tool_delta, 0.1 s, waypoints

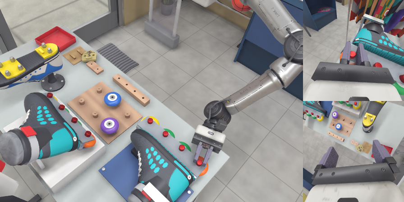R -254 473 942, -6 72 -69, -98 7 16, 94. L 198 756 355, -40 19 -90, -91 0 41, 18. Camera 865, 4 79 61, 100 -6 0

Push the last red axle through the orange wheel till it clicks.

R500501500 L483501504500498500482
